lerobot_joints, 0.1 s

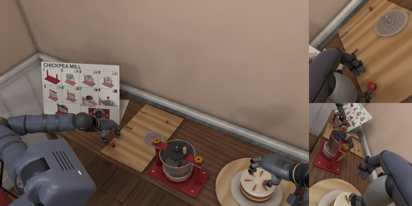R joints 92 53 -80 66 140 -82 -71, 584 -263 229, 3 34 -94, 7 94 34, 36, tips 15 21 124, 24 73 126, 6 72 125, -10 40 66, -21 39 60. L joints 118 90 -128 127 54 -57 54, 448 378 61, 0 0 -100, -100 -9 0, 37, tips 15 -21 124, 23 -72 125, 6 -73 125, -10 -40 66, -21 -39 60. Torso joints 566. Camera -11 -473 1096, 49 56 -67, 70 -71 -9
{"right_j1.pos": 91.9, "right_j2.pos": 52.9, "right_j3.pos": -79.8, "right_j4.pos": 65.8, "right_j5.pos": 140.2, "right_j6.pos": -82.1, "right_j7.pos": -71.3, "right_grip.pos": 38, "right_thumb_x.pos": 15.2, "right_thumb_y.pos": 21.3, "right_thumb_z.pos": 124.1, "right_index_x.pos": 23.6, "right_index_y.pos": 72.6, "right_index_z.pos": 125.6, "right_middle_x.pos": 6.2, "right_middle_y.pos": 72.1, "right_middle_z.pos": 125.0, "right_ring_x.pos": -10.2, "right_ring_y.pos": 39.9, "right_ring_z.pos": 66.0, "right_little_x.pos": -21.2, "right_little_y.pos": 39.0, "right_little_z.pos": 59.5, "left_j1.pos": 118.1, "left_j2.pos": 90.2, "left_j3.pos": -128.5, "left_j4.pos": 127.4, "left_j5.pos": 54.2, "left_j6.pos": -56.8, "left_j7.pos": 53.7, "left_grip.pos": 38, "left_thumb_x.pos": 15.1, "left_thumb_y.pos": -20.9, "left_thumb_z.pos": 124.1, "left_index_x.pos": 23.5, "left_index_y.pos": -72.5, "left_index_z.pos": 125.3, "left_middle_x.pos": 6.4, "left_middle_y.pos": -73.1, "left_middle_z.pos": 125.4, "left_ring_x.pos": -9.8, "left_ring_y.pos": -40.1, "left_ring_z.pos": 66.1, "left_little_x.pos": -21.1, "left_little_y.pos": -39.0, "left_little_z.pos": 59.7, "t1.pos": 566.4}

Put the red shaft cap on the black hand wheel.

{"right_j1.pos": 91.9, "right_j2.pos": 52.9, "right_j3.pos": -79.8, "right_j4.pos": 65.9, "right_j5.pos": 140.2, "right_j6.pos": -82.1, "right_j7.pos": -71.4, "right_grip.pos": 37, "right_thumb_x.pos": 15.4, "right_thumb_y.pos": 21.4, "right_thumb_z.pos": 124.1, "right_index_x.pos": 23.2, "right_index_y.pos": 73.3, "right_index_z.pos": 125.8, "right_middle_x.pos": 5.5, "right_middle_y.pos": 72.4, "right_middle_z.pos": 125.0, "right_ring_x.pos": -10.2, "right_ring_y.pos": 39.8, "right_ring_z.pos": 65.8, "right_little_x.pos": -20.9, "right_little_y.pos": 38.9, "right_little_z.pos": 59.6, "left_j1.pos": 118.0, "left_j2.pos": 90.5, "left_j3.pos": -128.5, "left_j4.pos": 127.2, "left_j5.pos": 54.0, "left_j6.pos": -56.2, "left_j7.pos": 53.3, "left_grip.pos": 39, "left_thumb_x.pos": 15.2, "left_thumb_y.pos": -20.3, "left_thumb_z.pos": 124.1, "left_index_x.pos": 23.5, "left_index_y.pos": -72.5, "left_index_z.pos": 125.3, "left_middle_x.pos": 6.5, "left_middle_y.pos": -73.2, "left_middle_z.pos": 125.4, "left_ring_x.pos": -9.9, "left_ring_y.pos": -40.2, "left_ring_z.pos": 65.8, "left_little_x.pos": -20.9, "left_little_y.pos": -38.9, "left_little_z.pos": 59.8, "t1.pos": 566.5}
